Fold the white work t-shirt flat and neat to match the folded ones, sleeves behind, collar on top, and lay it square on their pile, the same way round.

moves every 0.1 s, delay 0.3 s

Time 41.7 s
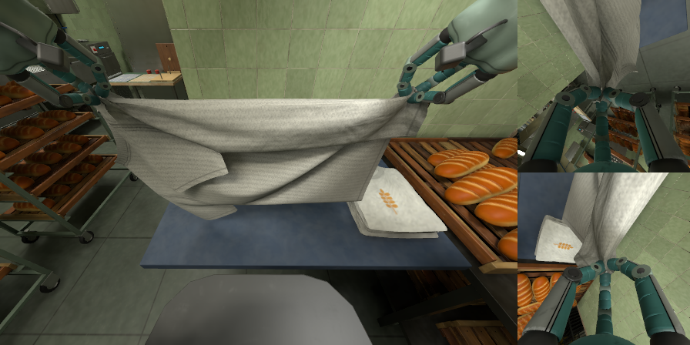C542 R568527334500582557500443582004t500496647i511507647m490508647e624514275 L426528334500582557500557418003t500508646i510493646m494493646e371516276 E500542

R500504516e495508515 L500504517
R500504517 L500503517
R500503517 L500503517
R500503516 L500503516
R500502516 L500503516
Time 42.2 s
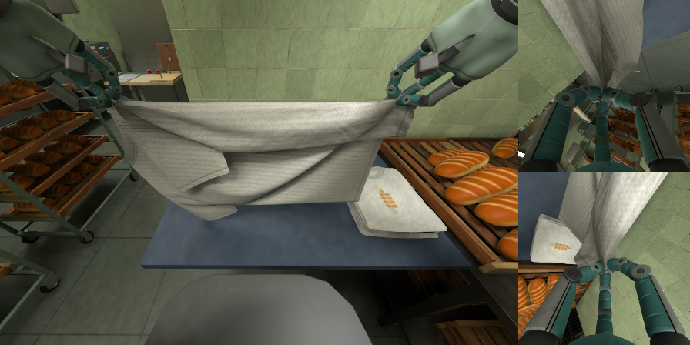C542 R568530340500582557500443582004t500496647i511507647m490508647e623517280 L426530341500582557500557418003t500508646i510493646m494493646e372518280 E500542

R500503516501500499500 L500502516
R501502517 L500502517
R500503517 L500502517501500500500
R500502518 L499502518
R500502518501500500500 L500502517
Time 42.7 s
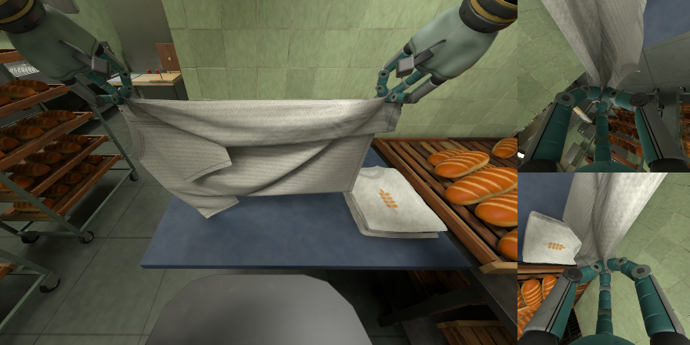C542 R568532349500582557500443582004t500496647i511507647m490508647e621519285 L426532349500582557500557418003t500508646i510493646m494493646e374520284 E500542

R500502518 L500502517501500500500
R501503517 L500503517
R500503517501500500500 L500503517
R500503516 L500503517501500500500e506511514
R500504516501500500500 L500504516
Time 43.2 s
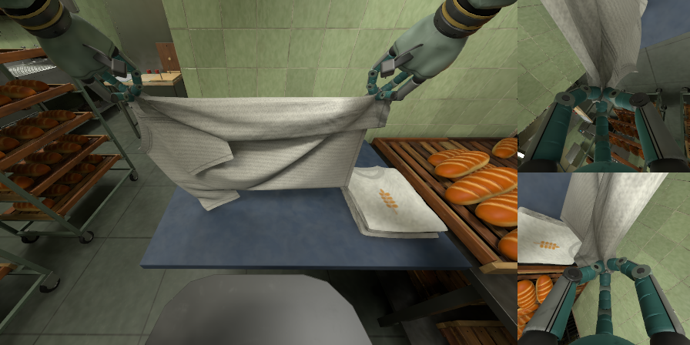C542 R568534358500582558500442582004t500496647i511507647m490508647e618521290 L426534358500582558500558418003t500508646i510493646m494493646e377522289 E500542

R500504516 L500505516501500500500
R500505516501500500500 L500505515502500500500
R500505515 L500505515
R500507514501500500500e494513512 L500506514
R500507514 L500507514
